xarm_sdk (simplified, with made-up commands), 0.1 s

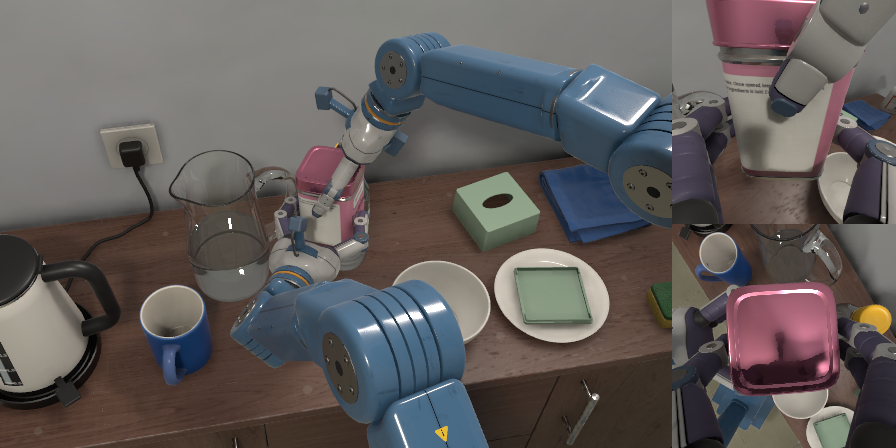R 710 -66 310, 31 26 -91, 54 -84 -6, 93, tips 0 -56 145, 12 55 147, -12 55 147. L 702 -52 257, 54 -82 -17, -83 -56 7, 72, tips 0 46 145, 12 -44 146, -12 -44 147. Camera 150 376 1074, 50 -40 -77, -62 -78 0
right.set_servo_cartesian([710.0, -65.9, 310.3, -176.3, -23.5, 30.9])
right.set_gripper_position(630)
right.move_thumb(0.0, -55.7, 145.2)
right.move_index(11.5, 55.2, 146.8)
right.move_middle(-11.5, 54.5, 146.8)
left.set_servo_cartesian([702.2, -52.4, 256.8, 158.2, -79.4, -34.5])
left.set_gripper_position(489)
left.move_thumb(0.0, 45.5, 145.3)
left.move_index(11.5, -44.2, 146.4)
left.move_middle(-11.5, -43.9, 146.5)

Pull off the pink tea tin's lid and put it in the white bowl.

right.set_servo_cartesian([712.2, -66.1, 319.4, -173.4, -19.2, 31.3])
right.set_gripper_position(627)
right.move_thumb(0.0, -55.4, 145.3)
right.move_index(11.5, 54.9, 146.8)
left.set_servo_cartesian([702.2, -52.4, 257.2, 158.1, -79.4, -34.5])
left.set_gripper_position(388)
left.move_thumb(0.0, 7.3, 135.5)
left.move_index(11.5, -12.2, 140.4)
left.move_middle(-11.5, -12.0, 140.5)
